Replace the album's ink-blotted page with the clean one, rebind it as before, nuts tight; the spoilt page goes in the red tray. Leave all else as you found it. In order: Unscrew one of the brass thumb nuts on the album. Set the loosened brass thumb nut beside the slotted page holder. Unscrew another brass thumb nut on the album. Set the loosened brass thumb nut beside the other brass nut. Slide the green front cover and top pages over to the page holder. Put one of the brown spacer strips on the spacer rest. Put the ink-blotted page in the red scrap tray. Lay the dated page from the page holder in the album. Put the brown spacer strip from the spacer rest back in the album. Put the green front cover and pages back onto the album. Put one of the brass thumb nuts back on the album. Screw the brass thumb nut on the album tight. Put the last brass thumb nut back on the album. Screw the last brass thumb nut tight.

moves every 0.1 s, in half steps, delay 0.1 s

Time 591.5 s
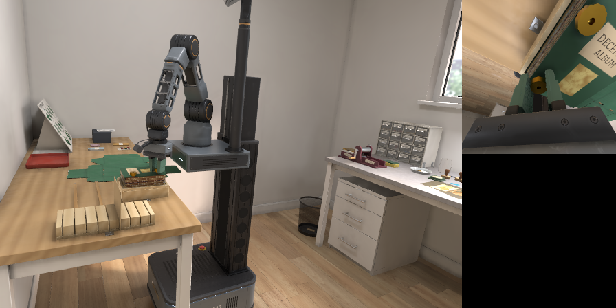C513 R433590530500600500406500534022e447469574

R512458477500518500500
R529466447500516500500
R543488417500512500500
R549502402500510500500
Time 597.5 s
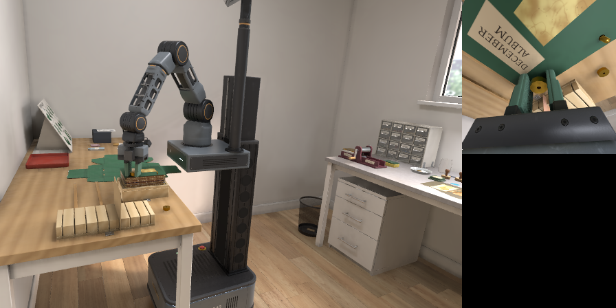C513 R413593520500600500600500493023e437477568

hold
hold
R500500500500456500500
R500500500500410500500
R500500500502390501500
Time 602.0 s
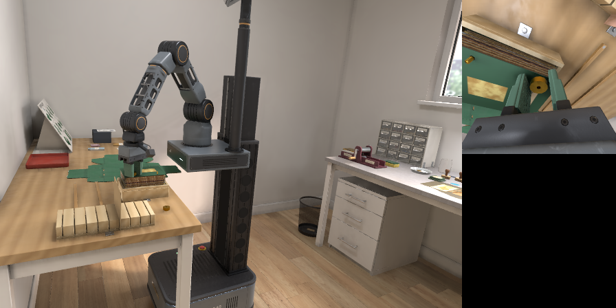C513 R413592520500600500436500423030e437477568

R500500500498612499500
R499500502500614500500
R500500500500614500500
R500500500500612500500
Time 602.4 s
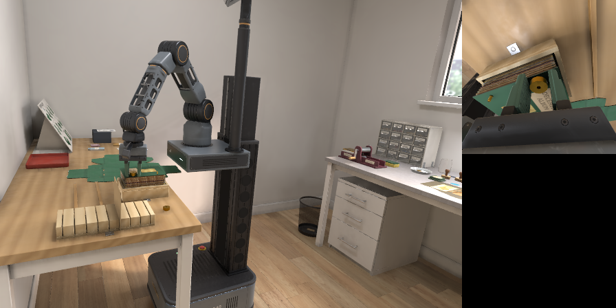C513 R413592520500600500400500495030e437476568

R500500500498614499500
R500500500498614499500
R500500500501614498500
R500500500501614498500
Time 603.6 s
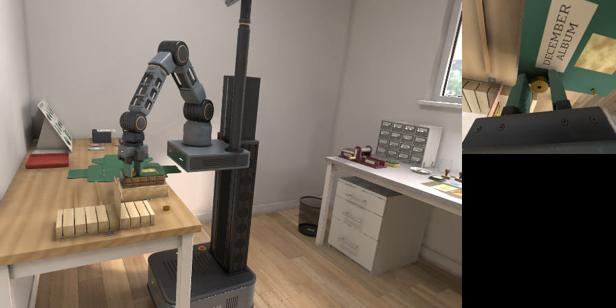C513 R413592520500600500577500564030e437476568

R500500500500614500500
R500500500498612499500
R500500500498606499470
R499500502500570500500
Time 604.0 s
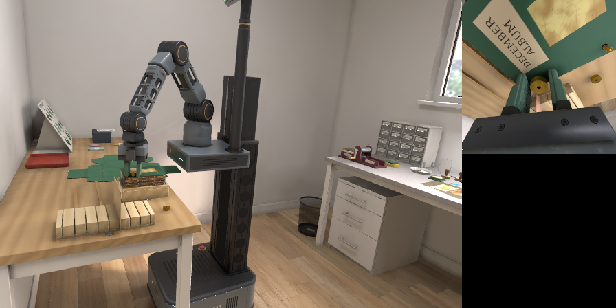C513 R413592520500600500599500488030e437476568

R500500500500532500500
hold
hold
hold
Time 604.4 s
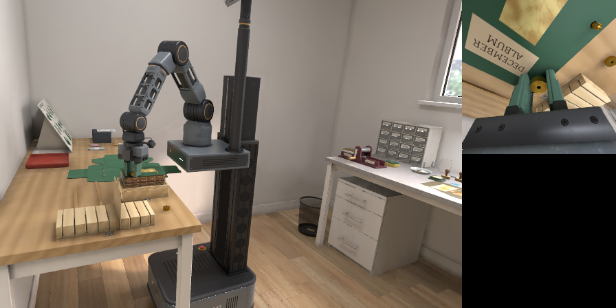C513 R413592520500600500597500474024e437476568

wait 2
R500500500500454500500
R500500500500408500500
R500500500502388501500
R500500500502386501500
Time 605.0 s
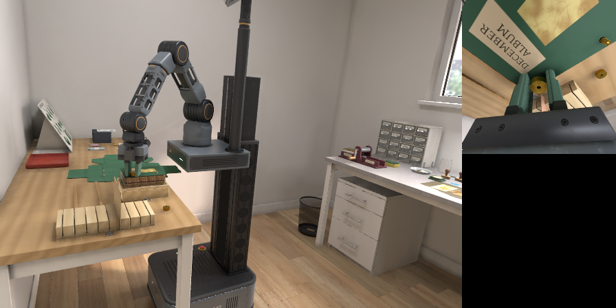C513 R413592520500600500599500517024e437477568

R500500500500386500500
R500500500499384502500
R500500500499386502500
R500500500499386502500
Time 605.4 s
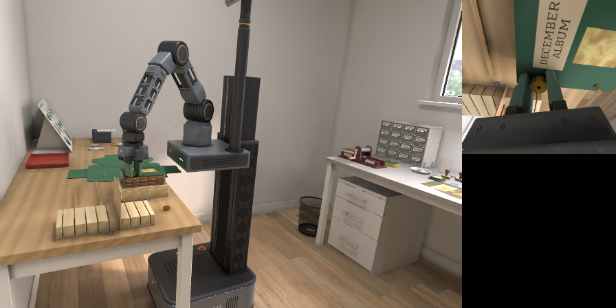C513 R413592520500600500553500585024e437476568

R500500500499386502500
R500500500499386502500
R500500500499386502500
R500500500499386502500
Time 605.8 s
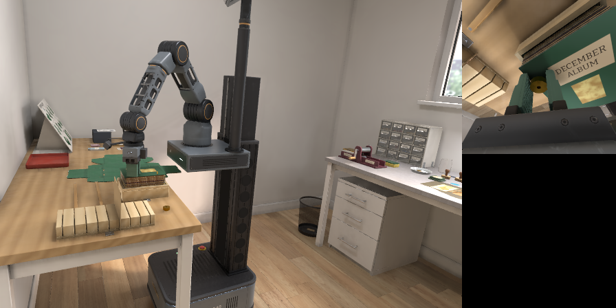C513 R413592520500600500473500596024e437476568

R500500500500386500500
R500500500500386500500
R500500500500386500500
R500500500500386500500
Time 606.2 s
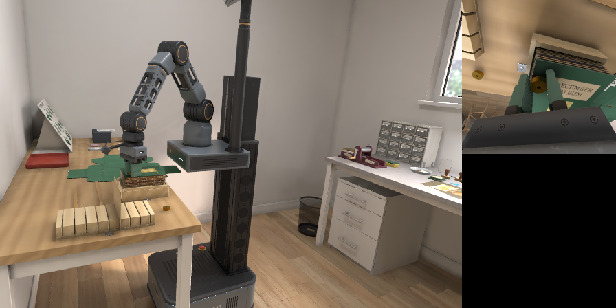C513 R413592520500600500411500545024e437476568

R500500500499386502500
R500500500499386502500
R500500500502384501500
R500500500500386503500
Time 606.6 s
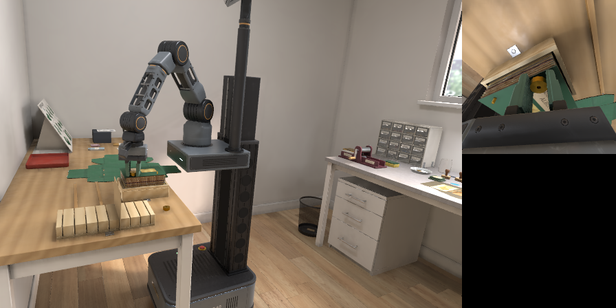C513 R413592520500600500407500463024e437476568

R500500500499386502500
R500500500499386502500
R500500500499386502500
R500500500499386502500
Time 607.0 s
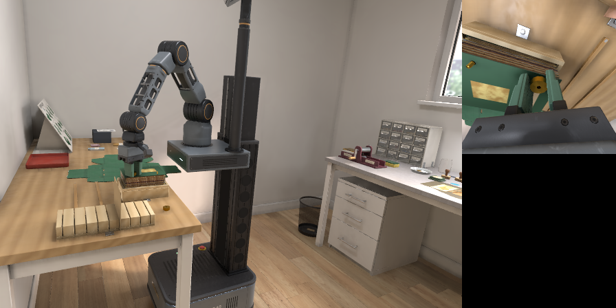C513 R413592520500600500465500406024e437476568

R500500500499386502500
R500500500499386502500
R500500500500384500500
R500500500500392500510
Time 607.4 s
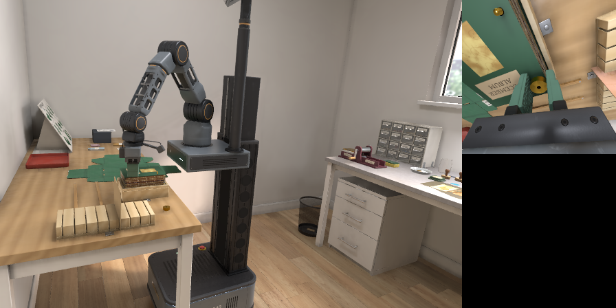C513 R413592520500600500546500411024e437476568

R500500500500432500507
hold
hold
hold
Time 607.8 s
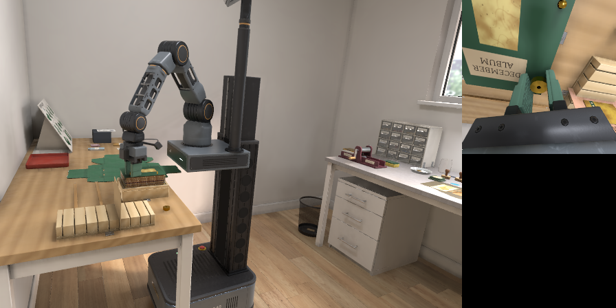C513 R413592520500600500578500437026e437476568

hold
R500500500500508500500
R500500500500546500500
R500500500500588500500
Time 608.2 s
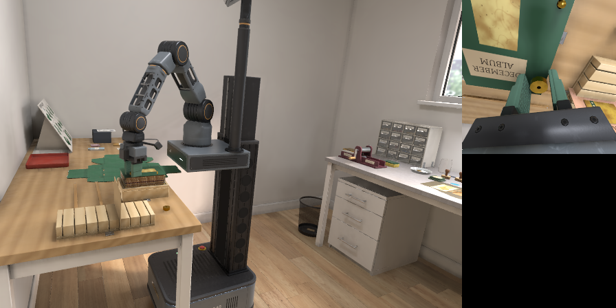C513 R413592520500600500574500432031e437477568

R500500500500608500500
R500500500500612500500
R500500500500614500500
R500500500500614500500
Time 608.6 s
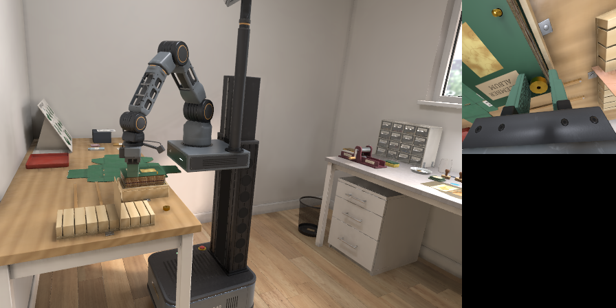C513 R413592520500600500505500400031e437477568

R500500500500614500500
R500500500500614500500
R500498500498614499500
R500498500498612499500
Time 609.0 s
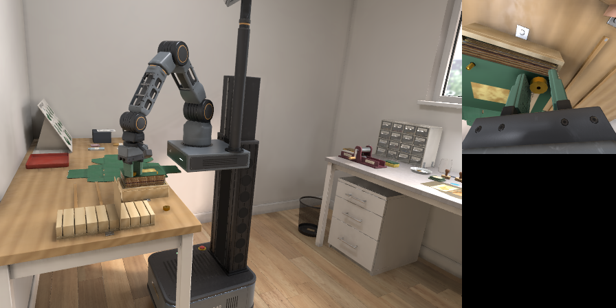C513 R413592520500600500429500430031e437476568

R499500502500614500500
R500500500500614500500
R500500500500612500500
R500500500500612500500
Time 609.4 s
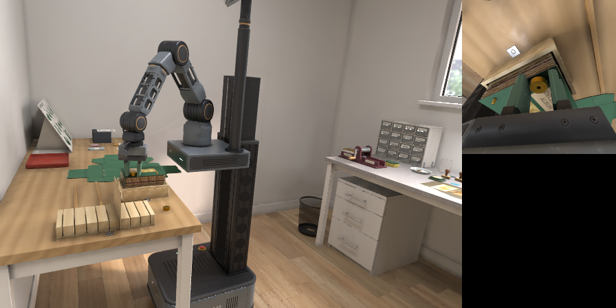C513 R413592520500600500400500505031e437476568

R500500500500614500500
R500500500498614499500
R500500500498614499500
R500500500498614499500
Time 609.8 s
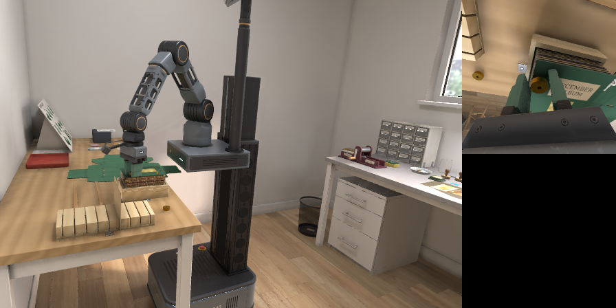C513 R413592520500600500437500577031e437476568

R500500500501612498500
R500500500501612498500
R499500502500614500500
R500500500500614500500
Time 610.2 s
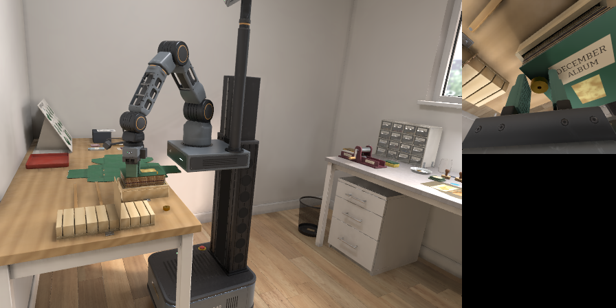C513 R413592519500600500514500599031e437476568

R500500500498614499500
R500500500498614499500
R500500500500614500500
R500498500500612500500
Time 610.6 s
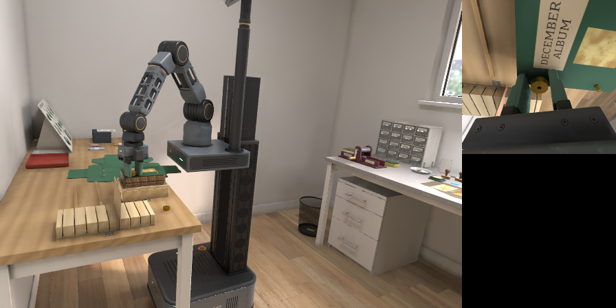C513 R413592520500600500583500556031e437476568

R500500500500614500500
R499500502500606500469
R500500500500570500500
R500500500500530500500
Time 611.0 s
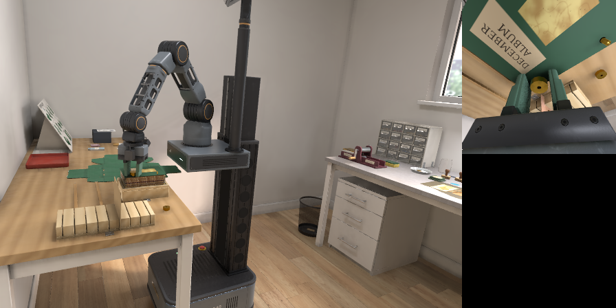C513 R413592520500600500598500482031e437476568

R500500500500510500500
hold
hold
hold
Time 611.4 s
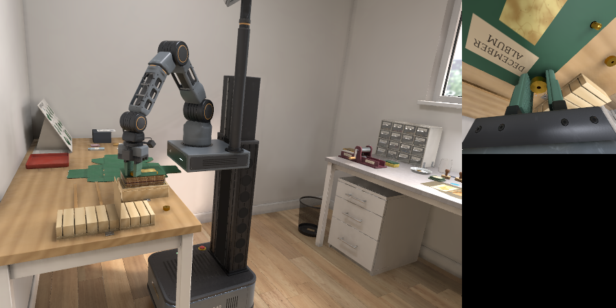C513 R413592520500600500597500474022e437476568

hold
hold
R500500500500452500500
R500500500500406500500
R500500500500388500500
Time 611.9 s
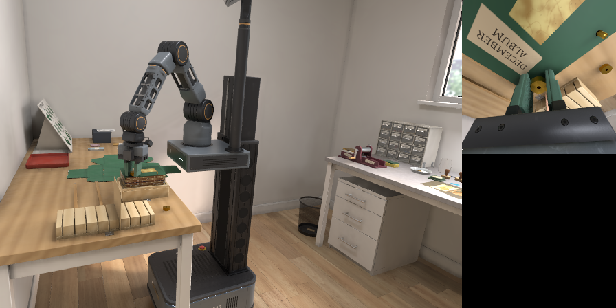C513 R413592520500600500600500507022e437476568

R500500500500388500500
R500500500500386500500
R500500500500384500500
R500500500500386500500
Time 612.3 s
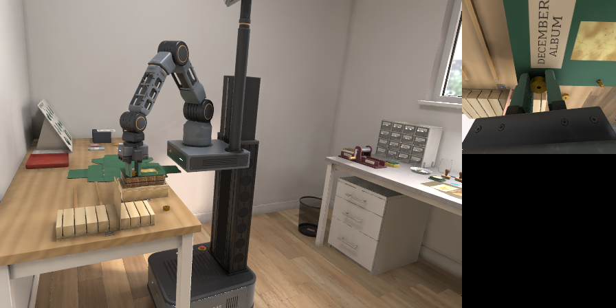C513 R413592520500600500562500579022e437476568

R500500500499386502500
R500500500499386502500
R500500500500384503500
R500500500499386502500
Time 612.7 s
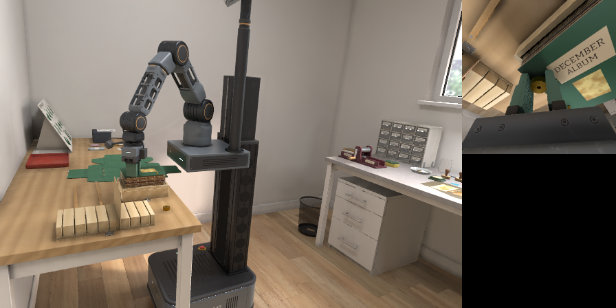C513 R413592520500600500483500599022e437476568

R500500500500386500500
R500500500500386500500
R500500500499386502500
R500500500499386502500
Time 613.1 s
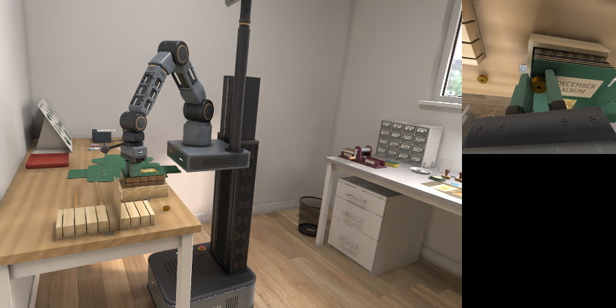C513 R413592520500600500416500554022e437476568

R500500500500386500500
R500500500500386500500
R500500500499386502500
R500500500499386502500
